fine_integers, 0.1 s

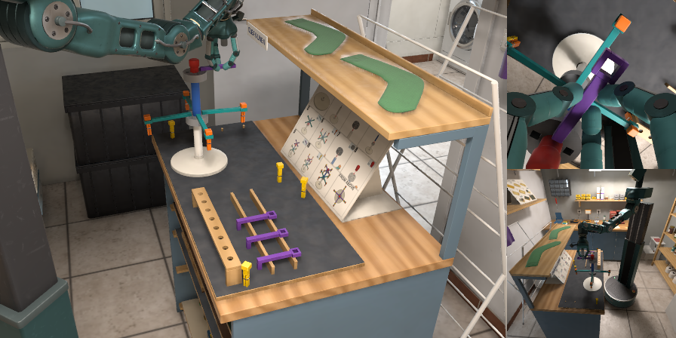R 719 28 329, 8 6 -100, -64 -77 -9, 13, tips 0 -17 153, 13 7 152, -11 6 152. Base. Camera -533 -722 834, 77 39 -51, 46 -89 1
71859,2770,32922,-28777,10413,-847,1333,0,-1721,15343,1274,736,15160,-1123,648,15199,0,0,0

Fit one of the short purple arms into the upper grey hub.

71888,2794,32821,-28780,10412,-844,1111,0,-1674,15294,1275,686,15161,-1174,599,15200,1,0,3
